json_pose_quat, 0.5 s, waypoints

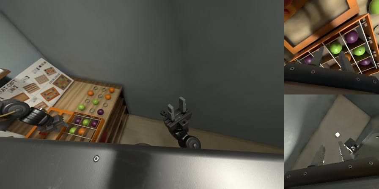R 287 -108 481, 18 30 94, -56 82 -15, 40. L 265 555 119, -1 0 -100, 58 -82 0, 45. Base. Camera 122 5 780, 56 3 -83, 5 -100 0
{"right": {"position": [0.287, -0.108, 0.481], "rotation": [0.944, -0.118, 0.130, 0.279], "gripper": 0.040}, "left": {"position": [0.265, 0.555, 0.119], "rotation": [0.001, 0.953, 0.302, -0.004], "gripper": 0.045}, "base": [0.000, 0.000, 0.000]}

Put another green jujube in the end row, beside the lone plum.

{"right": {"position": [0.286, -0.109, 0.482], "rotation": [0.944, -0.118, 0.129, 0.279]}, "left": {"position": [0.459, 0.552, 0.104], "rotation": [0.000, 0.953, 0.303, -0.003]}}
